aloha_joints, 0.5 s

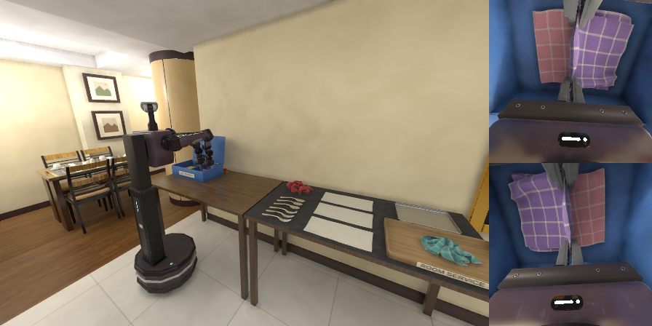R joints 98 11 -126 71 -52 21 65, 567 -56 64, 0 12 -99, 100 0 0, 5. L joints 97 10 -125 69 -54 21 64, 568 49 65, 0 -12 -99, -100 0 0, 3. Torso joints 749. Base. Camera -776 -1412 656, 80 54 -26, 55 -83 -3
[1.691, 0.173, -2.173, 1.209, -0.944, 0.359, 1.116, 0.03, 1.706, 0.189, -2.200, 1.232, -0.914, 0.372, 1.126, 0.04, 0.749, 0.000, 0.000, 0.000]

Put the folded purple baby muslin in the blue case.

[1.669, 0.148, -2.184, 1.148, -0.936, 0.374, 1.097, 0.00, 1.684, 0.163, -2.211, 1.172, -0.906, 0.387, 1.106, 0.06, 0.749, 0.000, 0.000, 0.000]
